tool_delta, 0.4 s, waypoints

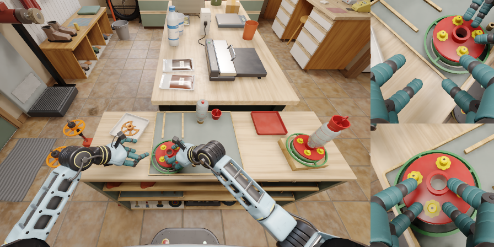R -49 610 298, -58 74 34, 50 -1 87, 36, tips 19 -26 131, 19 26 131, -19 21 131, -19 -21 131. L -188 573 298, 52 72 47, 68 -2 -73, 66, tips 19 42 131, 19 -41 131, -19 -21 131, -19 21 131. Base. Head 0 53. Camera 685, 0 80 60, 100 0 0

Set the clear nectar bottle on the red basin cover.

R539502457500500500542t500479500i500521500m500526500r500474500 L506513511501507499501t500500500i500500500m500500500r500500500 B500500500
